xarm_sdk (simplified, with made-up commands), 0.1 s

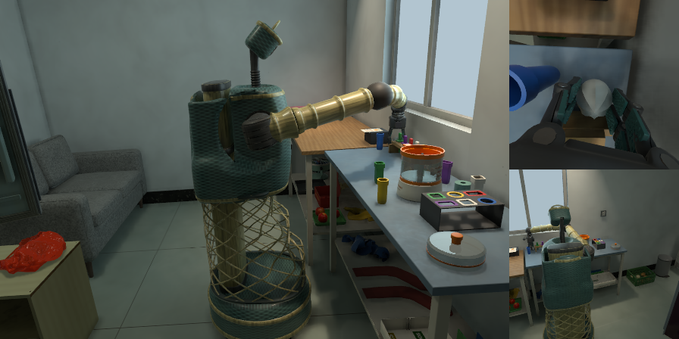R 788 326 44, 1 5 -100, 99 -17 0, 54. Base. Camera 168 -1615 547, -9 95 -31, 100 7 -6
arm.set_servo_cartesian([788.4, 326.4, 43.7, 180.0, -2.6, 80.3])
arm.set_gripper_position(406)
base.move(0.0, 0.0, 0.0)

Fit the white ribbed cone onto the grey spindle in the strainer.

arm.set_servo_cartesian([787.7, 326.3, 93.5, 180.0, -2.6, 80.3])
arm.set_gripper_position(331)
